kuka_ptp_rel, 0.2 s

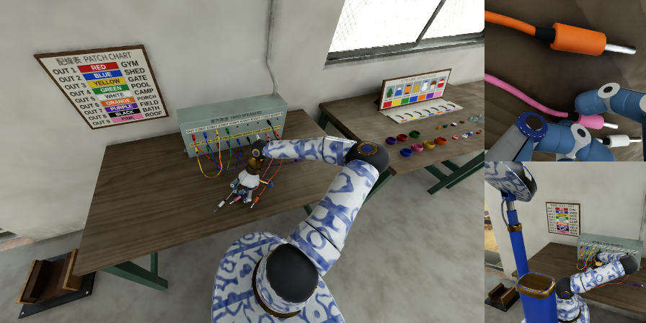R joints 66 69 75 120 -57 60 -76, 409 6 0, -14 32 -94, -40 85 35, 27, tips 0 28 101, 15 9 133, -16 9 133. Torso joints 484. Base. Camera 15 128 706, 63 -19 -75, -29 -96 0

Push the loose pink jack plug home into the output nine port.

PTP_REL {A1 0.01, A2 0.07, A3 -0.01, A4 -0.03, A5 0.05, A6 0.00, A7 -0.07}
GRIP(24.7)
SET_index({index_x -3.4, index_y -2.0, index_z 1.1})
SET_middle({middle_x 4.0, middle_y -3.1, middle_z 1.1})
